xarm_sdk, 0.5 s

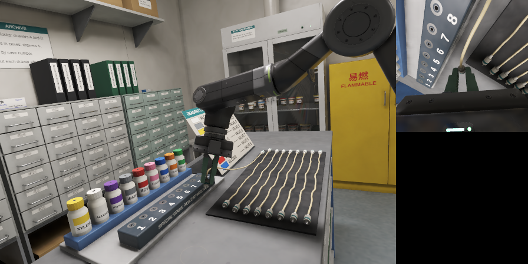R 674 -27 90, 11 38 -92, -79 -52 -31, 14. Base. Camera 331 519 356, 53 -82 -19, -85 -52 -13
arm.set_servo_cartesian([674.1, -27.0, 90.0, -161.2, 14.2, -51.9])
arm.set_gripper_position(105)
base.move(0.0, 0.0, 0.0)

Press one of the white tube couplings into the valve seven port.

arm.set_servo_cartesian([694.8, -34.6, 115.6, -161.1, -3.7, -39.5])
arm.set_gripper_position(0)
base.move(-0.2, -0.2, 0.0)
